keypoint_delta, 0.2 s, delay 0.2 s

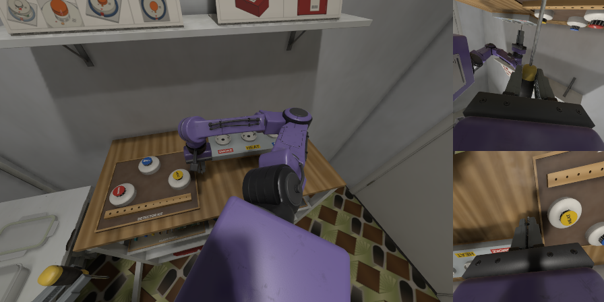R -105 518 354, -1 100 -1, -97 -2 -23, 8. L -344 452 10, 46 6 89, -89 0 46, 28. Base. Head -62 49. Camera 646, 0 76 65, 100 0 0

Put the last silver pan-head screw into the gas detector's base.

R583501581495500500509501504 L500500499525500488474500514 B500500500
